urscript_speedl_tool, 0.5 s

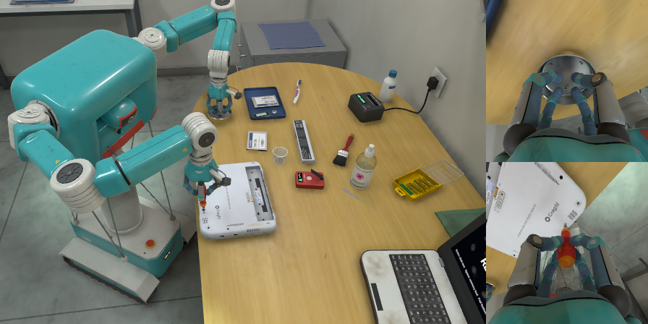R -88 798 707, -2 100 1, -100 -2 -6, 17, tips 0 -15 121, 14 0 122, 0 14 122, -16 0 122. L -64 899 1207, 0 100 0, 16 0 -99, 22, tips 0 17 123, 18 0 123, 0 -18 123, -18 0 123. Base. Camera 1674, 2 69 72, 100 -3 0

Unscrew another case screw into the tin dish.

speedl(in_tool([-0.003, 0.001, -0.009, 0.01, -0.04, 1.41]), a=5) # right
rq_move(251) # right
set_thumb([0.000, -0.010, 0.011]) # right
set_index([0.010, 0.002, 0.017]) # right
set_middle([0.002, 0.009, 0.015]) # right
set_ring([-0.009, 0.002, 0.015]) # right
speedl(in_tool([0.000, 0.000, 0.000, 0.00, 0.00, 0.00]), a=5) # left
rq_move(211) # left
set_thumb([0.000, 0.000, 0.000]) # left
set_index([0.000, 0.000, 0.000]) # left
set_middle([0.000, 0.000, 0.000]) # left
set_ring([0.000, 0.000, 0.000]) # left
set_base([0.000, 0.000, 0.000])
